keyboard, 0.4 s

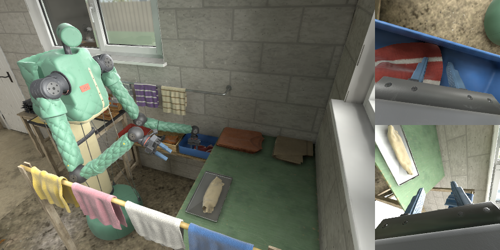R -156 798 981, 82 47 -33, 43 -88 -18, 60. L -17 1354 1692, -8 96 -28, -93 3 36, 43. Base. Camera 1974, -3 53 85, 100 6 0

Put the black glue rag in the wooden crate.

L> x7
